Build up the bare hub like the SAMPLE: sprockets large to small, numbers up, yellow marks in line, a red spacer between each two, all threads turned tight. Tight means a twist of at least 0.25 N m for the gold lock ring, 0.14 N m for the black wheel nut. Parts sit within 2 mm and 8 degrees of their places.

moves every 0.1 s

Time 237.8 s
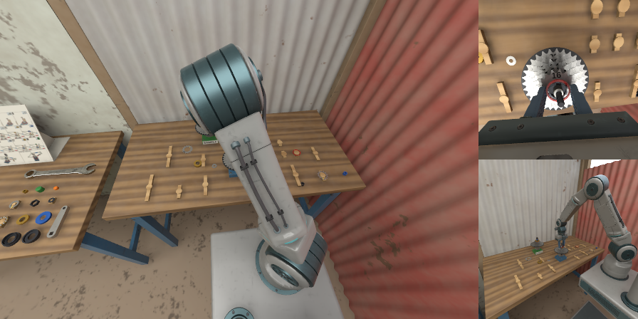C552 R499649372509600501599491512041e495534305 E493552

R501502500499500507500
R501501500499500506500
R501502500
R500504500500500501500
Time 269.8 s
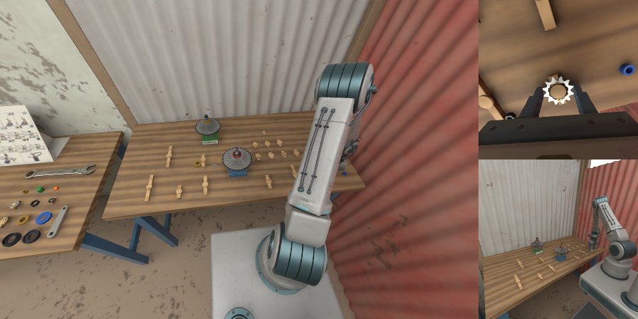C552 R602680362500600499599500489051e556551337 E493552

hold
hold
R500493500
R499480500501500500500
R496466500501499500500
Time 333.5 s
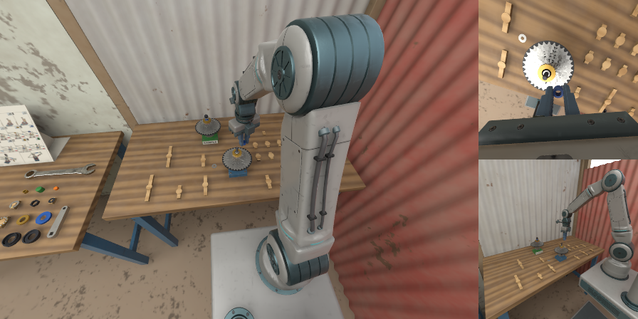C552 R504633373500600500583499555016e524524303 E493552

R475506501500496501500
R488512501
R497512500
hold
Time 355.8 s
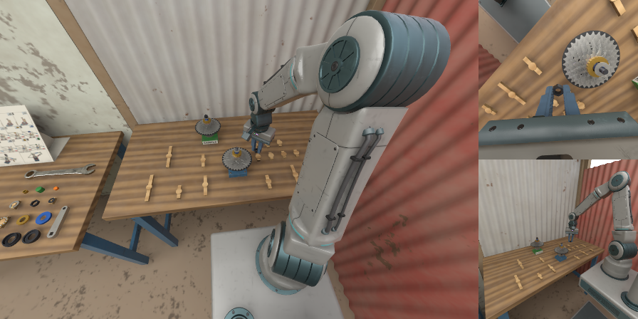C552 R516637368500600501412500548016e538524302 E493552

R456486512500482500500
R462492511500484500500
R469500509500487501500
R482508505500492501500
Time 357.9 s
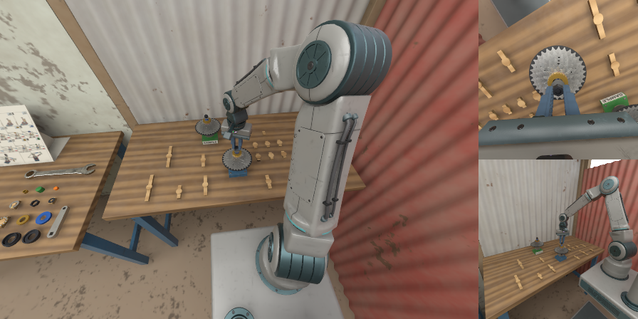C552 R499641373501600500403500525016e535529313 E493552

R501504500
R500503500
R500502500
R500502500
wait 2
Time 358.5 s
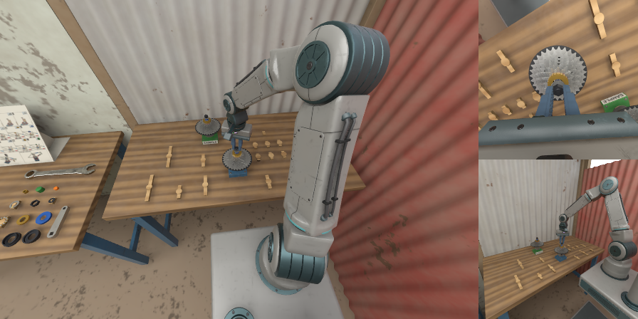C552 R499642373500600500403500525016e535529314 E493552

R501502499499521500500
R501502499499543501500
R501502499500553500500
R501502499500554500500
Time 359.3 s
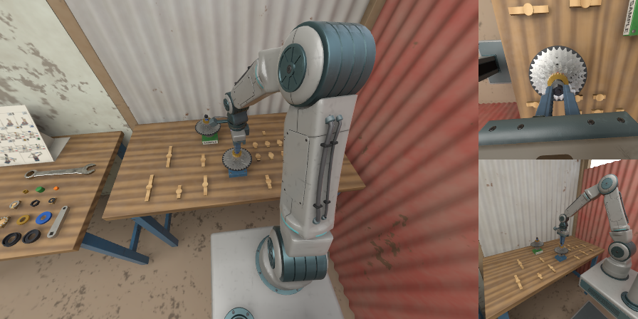C552 R499642373500600500493500600016e527528311 E493552

R500503499500555501500
R500503499500555501500
R500503499499555500500
R500503499499554500500
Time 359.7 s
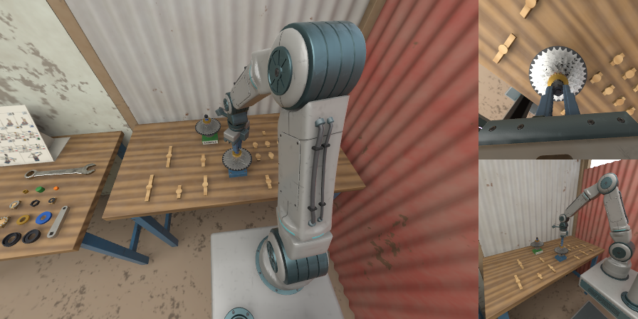C552 R499641372500600500565499576016e523527309 E493552

R500503500500554501500
R500503500500555501500
R500503500500555500500
R500503500499555500500
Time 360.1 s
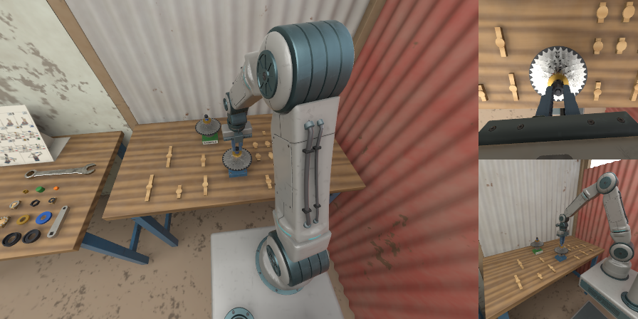C552 R499642372500600500600500510016e519527308 E493552

R500503500500555501500
R500503500500554500500
R500503500500554500500
R500503500500555501500
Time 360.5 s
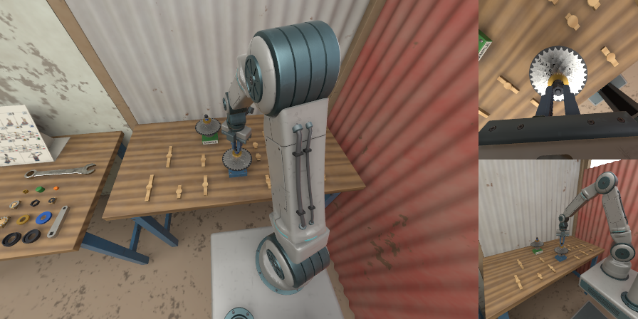C552 R498642372500600500578500438016e515527307 E493552

R500503501500555501500
R501503501500555500500
R501503501500554500500
R501503501500554501500
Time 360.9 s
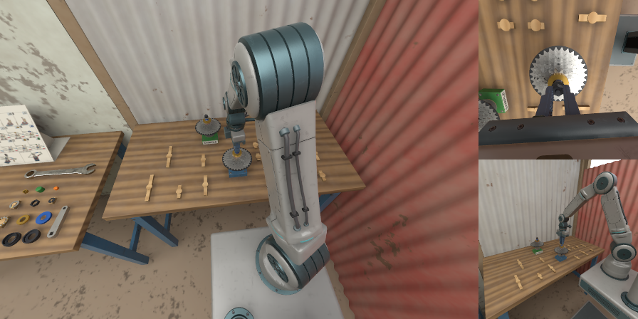C552 R498642373500600500513500401016e511528306 E493552

R501503501500555501500
R501503500500555500500
R502503500500555500500
R502503500500551500500
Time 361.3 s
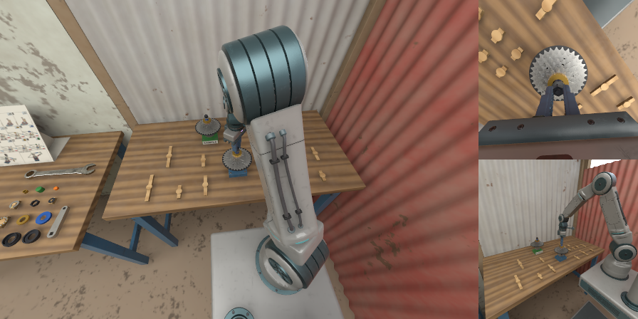C552 R498642373500600500440500420016e506529304 E493552

R502503500500533500500
R501503500500514500500
hold
hold
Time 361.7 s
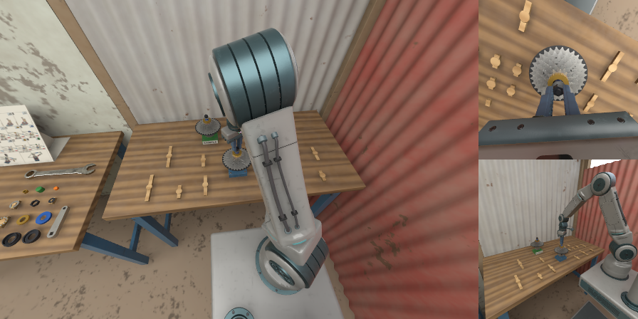C552 R498642373500600500419500441016e504529304 E493552

R500500500
hold
hold
hold
R500500500500500500511
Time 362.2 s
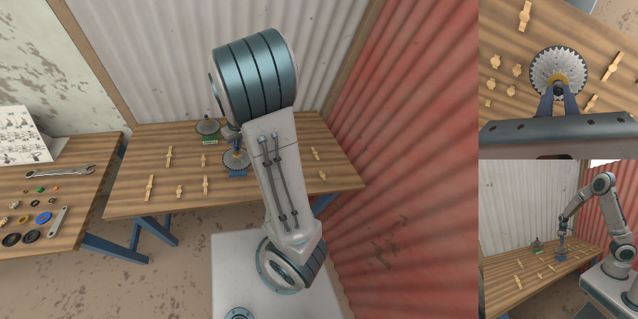C552 R498642373500600500419500441016e504529304 E493552

hold
hold
R501501500
R502502499500498500500
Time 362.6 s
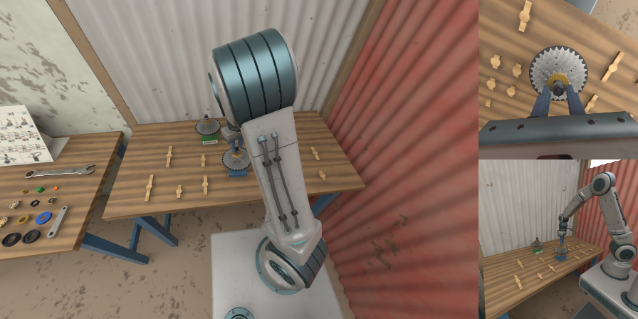C552 R498642373500600500419500441027e504529304 E493552

R502502498500482500500
R501501499500461500500
R500500500500448500500
R500500500500444499500
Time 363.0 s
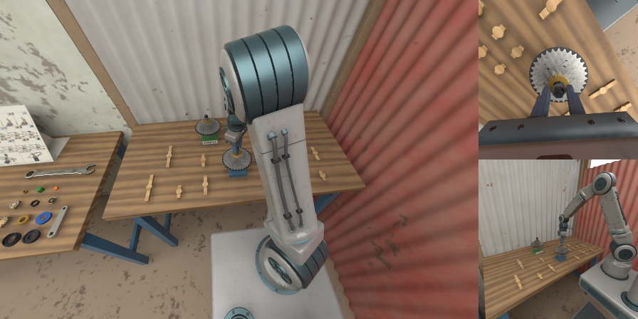C552 R498642372500600500463500407027e507528305 E493552

R500500500500444499500
R500500500499444500500
R500500500499444500500
R500500500500444500500
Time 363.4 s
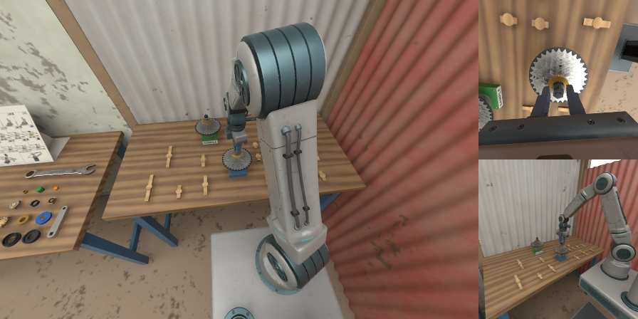C552 R498642372500600500541500409027e512528306 E493552

R500500499500444500500
R500500500500444500500
R500500500500444500500
R500500500500444500500
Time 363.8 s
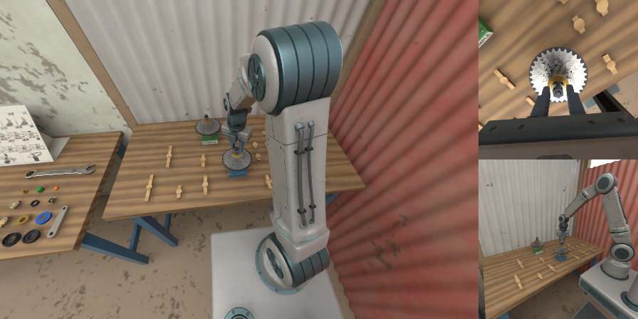C552 R498642372500600500594500466027e517527308 E493552

R500500500500444500500
R500500500500443499500
R500500500500444499500
R500500500500444500500
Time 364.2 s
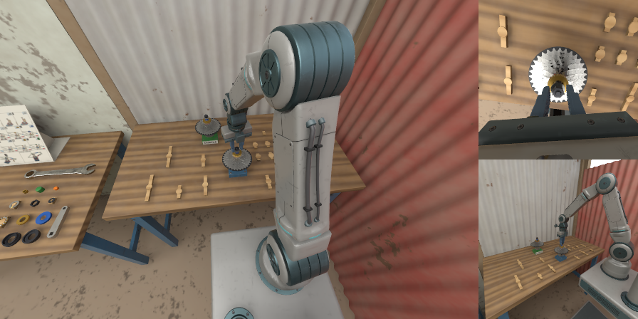C552 R498642372501600500589499545027e521527309 E493552

R500500500500444500500
R501500500500444500500
R500500500500444500500
R500500500500444500500
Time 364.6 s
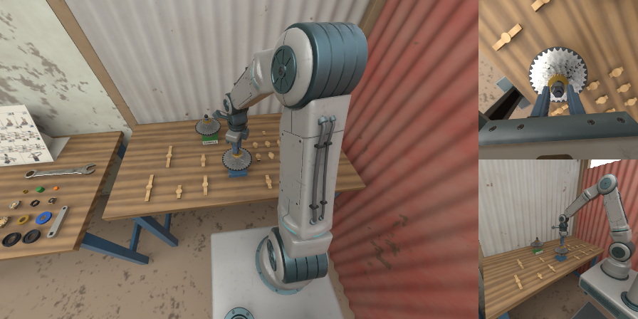C552 R499642372500600500529500596027e525528311 E493552

R500500500500444500500
R500500500500444500500
R500500500501444500500
R500499500501444500500
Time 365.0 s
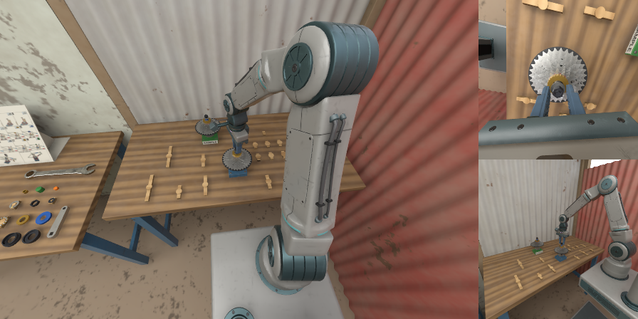C552 R498642372500600500452500587027e530528312 E493552

R500499499500444500500
R500500500500445499500
R500500500500462500500
R500500500500483500500
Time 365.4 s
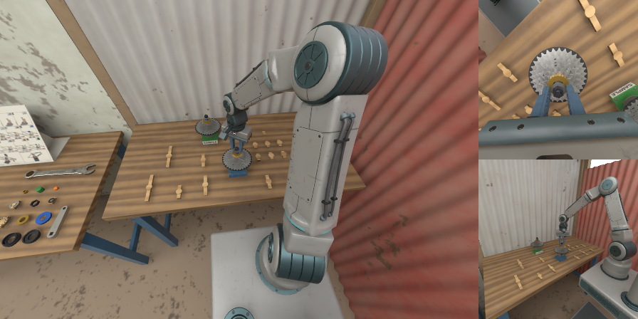C552 R499642372500600500409500541027e534529314 E493552

hold
hold
R500500500500501500473
hold
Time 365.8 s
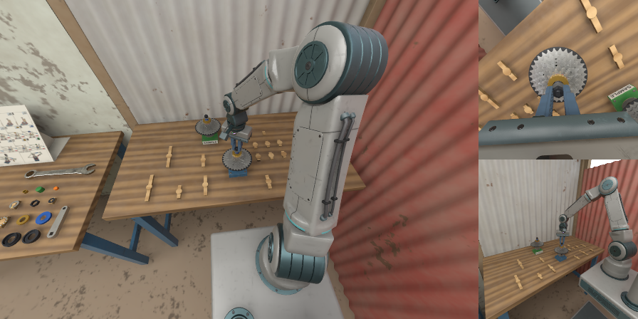C552 R498642372501600500409501541016e534529314 E493552

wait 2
R500500500500501500500
R500500500500518500500
R500500500500540500500
R500500500500553500500
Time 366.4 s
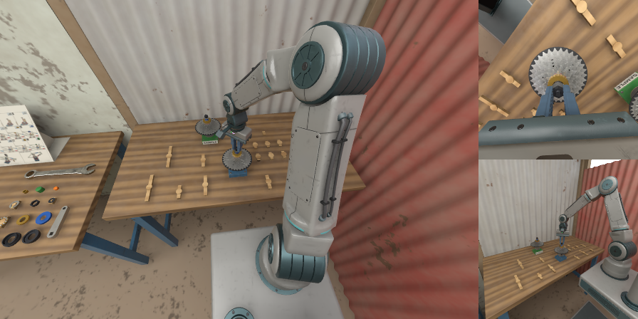C552 R498642372500600500423501563016e533529313 E493552

R501500500500556500500
R501500500500557500500
R501500500500557500500
R501500500500557500500
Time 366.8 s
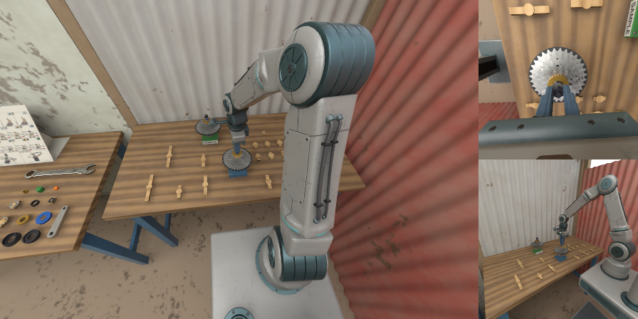C552 R499642372500600500493500600016e528528312 E493552

R501500500500557500500
R501500500500557500500
R501500500500557501500
R501500500500557501500
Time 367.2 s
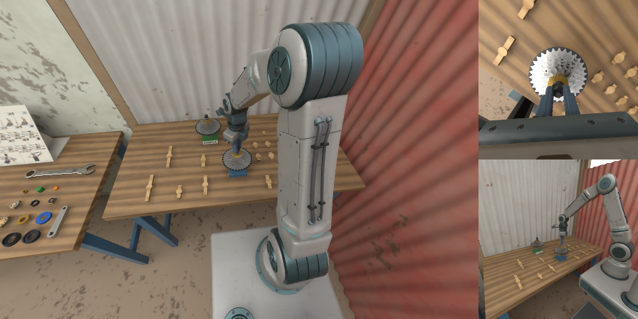C552 R499642372500600500568500574016e523528310 E493552

R501501500500557500500
R501501500500557500500
R501501500500557500500
R501501499500557500500
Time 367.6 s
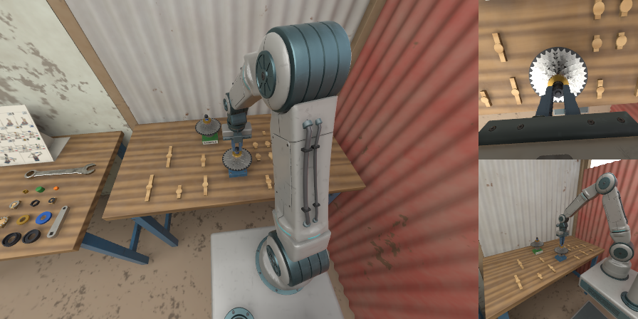C552 R499642373500600500600500501016e519527309 E493552

R501501499500557500500
R501501500500556500500
R501501500500556501500
R501501500500557501500
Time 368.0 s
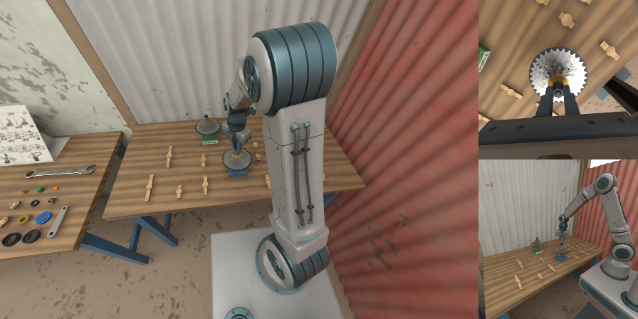C552 R499642373500600500570500428016e515528307 E493552

R501501500500557500500
R501501500500557500500
R501501500500557500500
R501501500500557500500
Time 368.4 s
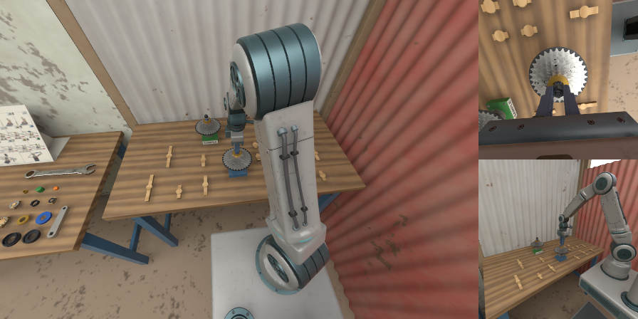C552 R499642372500600500495500400016e510528306 E493552

R501501500500557500500
R501501500500557500500
R501501500501555500500
R501501500501538500500
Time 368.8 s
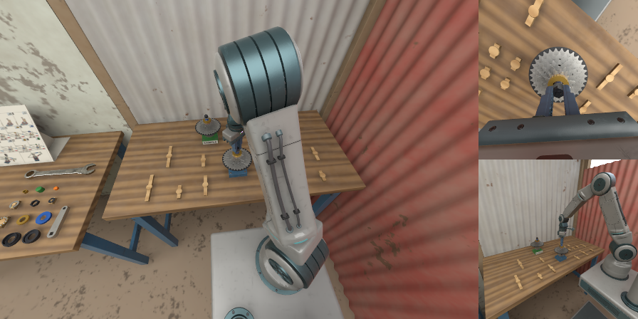C552 R499642372500600500424500435016e505529304 E493552

R501501500500517500500
hold
hold
R501501500500499500511
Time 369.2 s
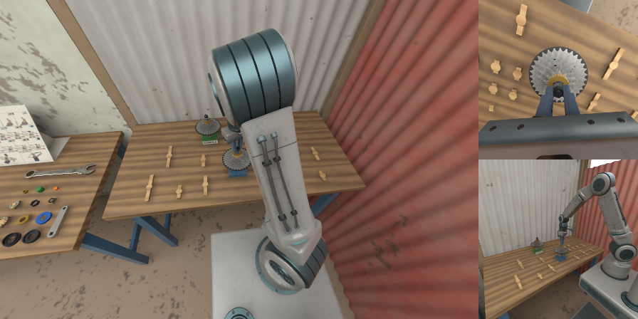C552 R498642372500600500415500447016e504529304 E493552

hold
hold
hold
R499499500500498500500
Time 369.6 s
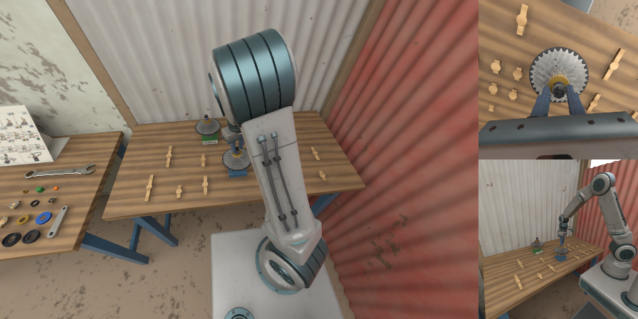C552 R499643372500600500416500446027e504529304 E493552

R500499500500482500500
R500500500500461500500
R501500500500448500500
R500500500500444500500
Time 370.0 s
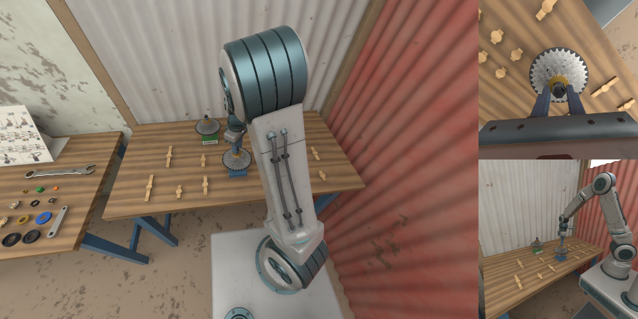C552 R499642372500600500457500410027e507529305 E493552

R500500500500444500500
R500500500500444499500
R500500500500444499500
R500500500500444500500
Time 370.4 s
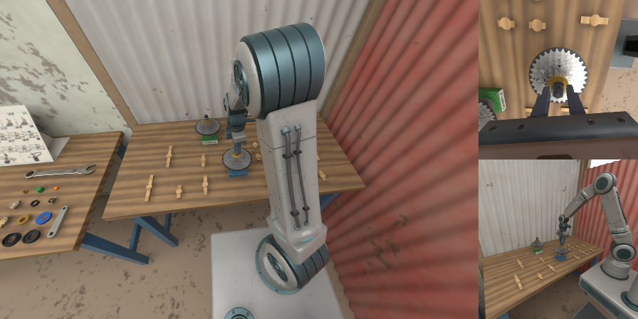C552 R499643372501600500535500406027e512528306 E493552

R500500500500444500500
R500500500500444500500
R500500500500444500500
R500500500500444500500
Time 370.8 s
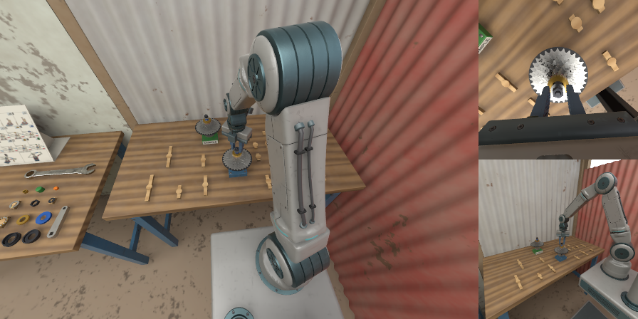C552 R499643372500600500592500460027e517528308 E493552

R500500500500444499500
R500499500500443499500
R500499500500443499500
R500500500500444500500
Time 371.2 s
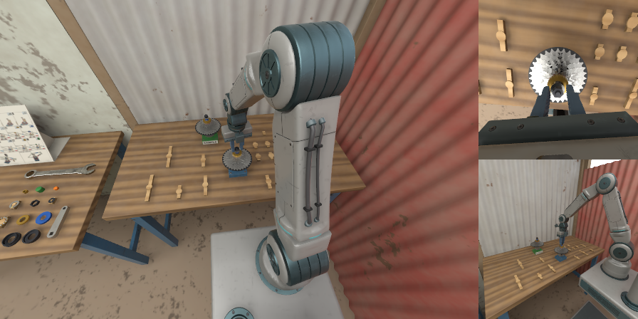C552 R499642372500600501592499540027e521527309 E493552

R500500499500444500500
R500500500500444500500
R500500500500444500500
R500500500500444499500
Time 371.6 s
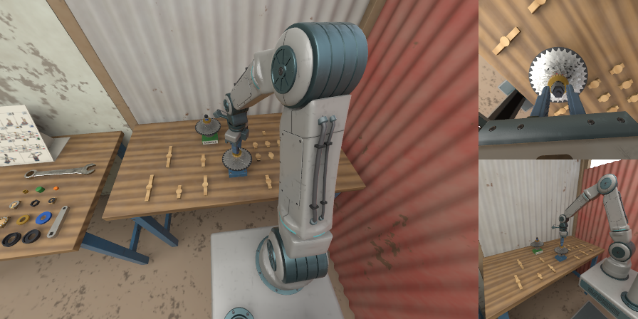C552 R498643372500600500535500594027e525528311 E493552

R500500500500444499500
R500500500500444500500
R501500500500444500500
R501500500500444500500
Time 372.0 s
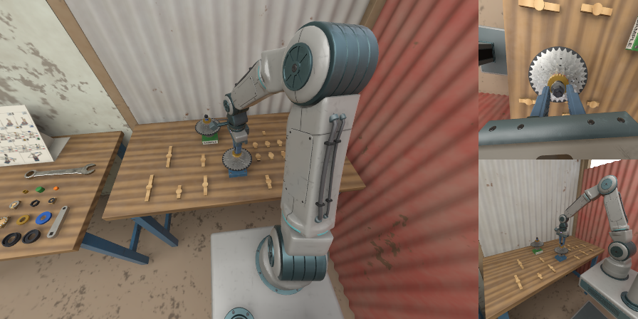C552 R499643372500600500457500590027e530528312 E493552

R500500500500444500500e508501503
R500500500500446500500
R500500500501462500500
R500500500501483500500
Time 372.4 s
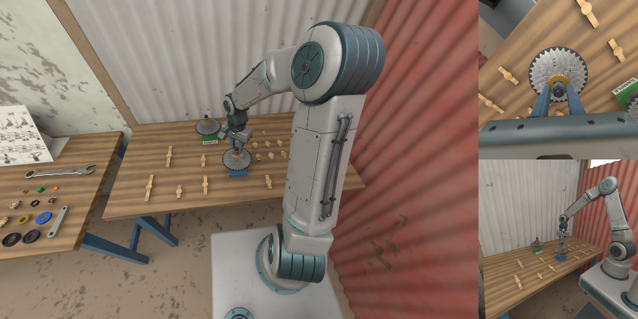C552 R499643372500600500412500547027e533529314 E493552

hold
hold
R500500500500501500473
hold
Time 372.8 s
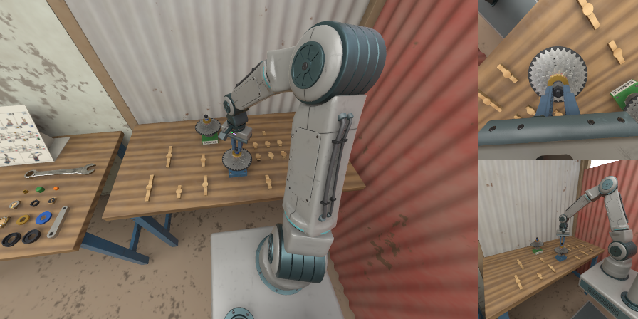C552 R499643372500600501411500546016e533529314 E493552

hold
hold
R500499499499508500500
R500500499499529500500
R500500499499547500500
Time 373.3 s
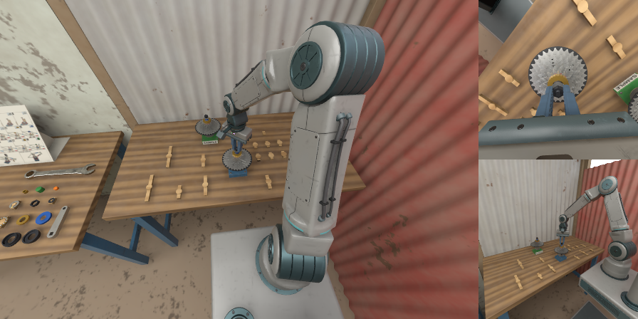C552 R498643372500600500421500561016e532529313 E493552

R500500499500554500500
R500500500500555501500
R500500500500556501500
R500500500500556501500
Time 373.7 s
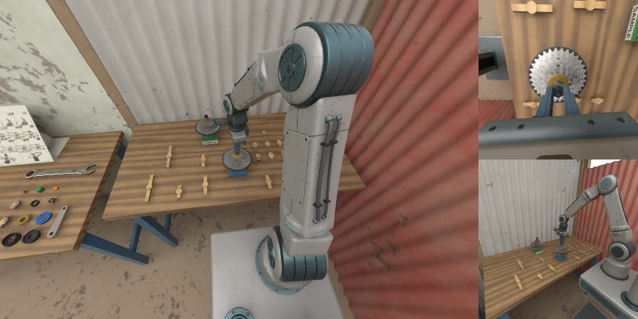C552 R499643372500600500487500599016e527528312 E493552

R500500500500556500500
R500500500500556500500
R500500500500556501500
R500500500500555501500
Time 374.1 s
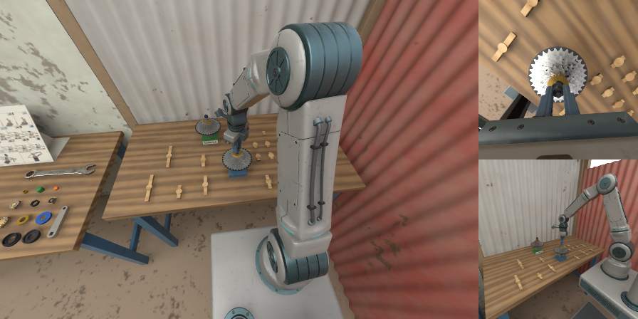C552 R499643372500600500563500578016e523528310 E493552

R500500500500555501500
R500500500500556500500
R500500500500556501500
R500500500500556501500
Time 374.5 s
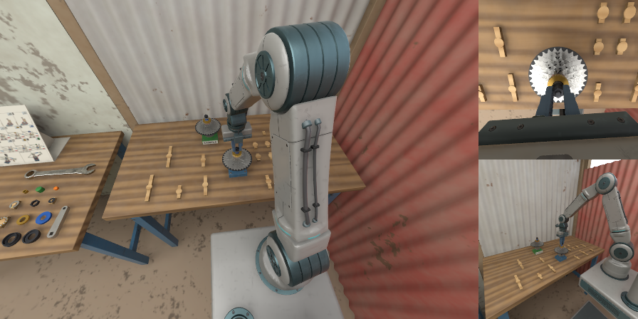C552 R498643372500600500600500510016e519527308 E493552

R501500500500556501500
R501500500500556500500
R501500500500556500500
R501500500500556501500
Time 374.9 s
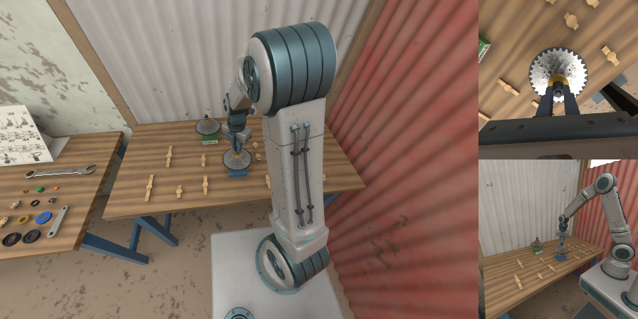C552 R498643372501600500576500435016e515528307 E493552

R501500500500555501500
R501500500500555500500
R501500500500556500500
R501500500500556500500
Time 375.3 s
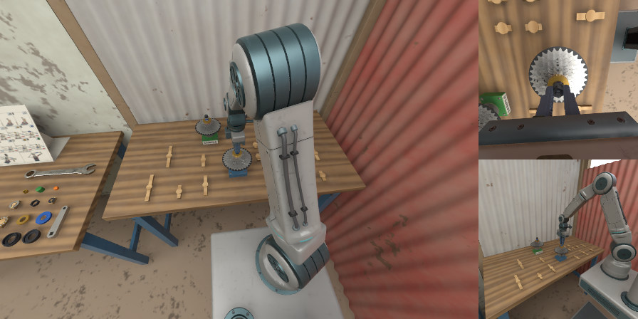C552 R498643372500600500507500400016e510528306 E493552

R501500500500556500500
R501500500500556500500
R501500500500556500500
R501500500500547500500
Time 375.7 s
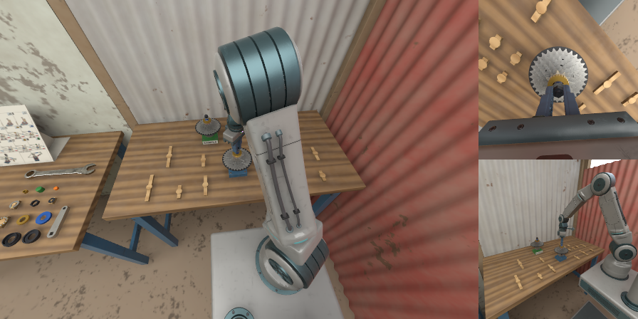C552 R498643372500600500433500426016e505529305 E493552

R501500499500527500500
hold
hold
R501500499500499500511
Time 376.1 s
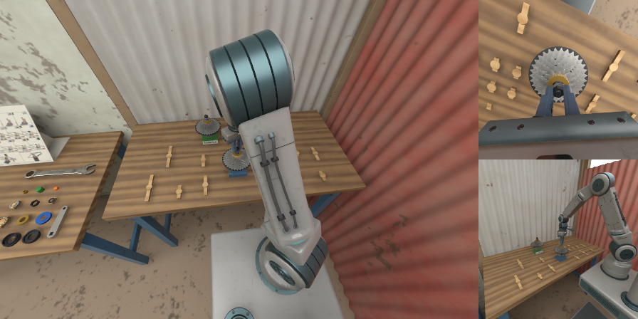C552 R498643372500600500417500444016e503530304 E493552

hold
hold
hold
R500500501500498500500
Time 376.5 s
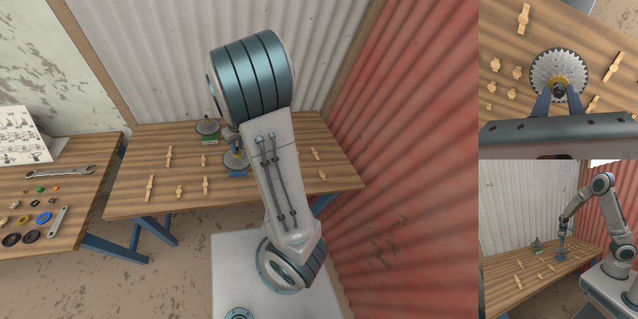C552 R499643372500600500417500444027e503530304 E493552

R500500500500482500500
R500500500500461500500
R500500500500448500500
R500500500500444500500
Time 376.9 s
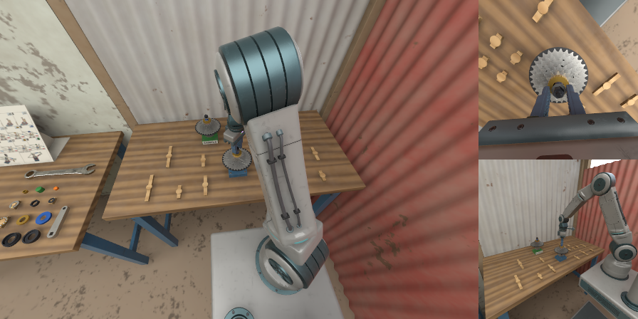C552 R499643372500600500451500413027e506529305 E493552

R500500500500444500500
R500500500500444500500
R500500500500444500500
R500500500500444500500
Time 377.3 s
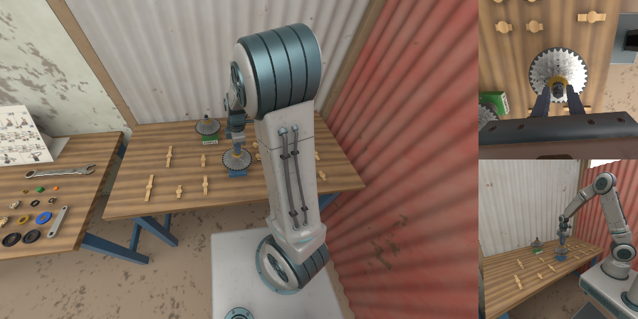C552 R498643372500600500529500404027e512528306 E493552

R500500500500444500500
R500500500500444500500
R500500500500444500500
R500499500500444499500
